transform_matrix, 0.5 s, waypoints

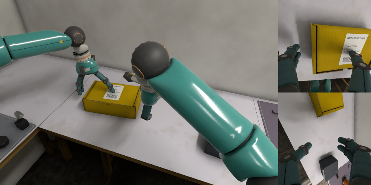R 599 10 169, 47 12 -88, 88 3 47, 69, tips 0 -44 146, 12 43 146, -12 43 147. L 647 305 68, 7 -19 -98, 34 -92 20, 126, tips 0 75 145, 12 -73 147, -12 -73 147. Base. Camera 215 -151 537, 68 39 -62, 51 -86 2
right matrix: -0.079 0.880 0.468 0.599 0.993 0.025 0.119 0.010 0.093 0.474 -0.876 0.169; gripper: 0.069; thumb: 0.000 -0.044 0.146; index: 0.012 0.043 0.146; middle: -0.012 0.043 0.147
left matrix: 0.938 0.339 0.069 0.647 0.346 -0.920 -0.186 0.305 0.001 0.198 -0.980 0.068; gripper: 0.126; thumb: 0.000 0.075 0.145; index: 0.012 -0.073 0.147; middle: -0.012 -0.073 0.147
base: 0.000 0.000 0.000

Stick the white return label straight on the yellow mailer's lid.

right matrix: -0.076 0.881 0.466 0.599 0.993 0.025 0.114 0.009 0.089 0.472 -0.877 0.167; gripper: 0.070; thumb: 0.000 -0.043 0.146
left matrix: 0.941 0.334 0.060 0.628 0.339 -0.925 -0.170 0.298 -0.001 0.180 -0.984 0.056; thumb: 0.000 0.074 0.145
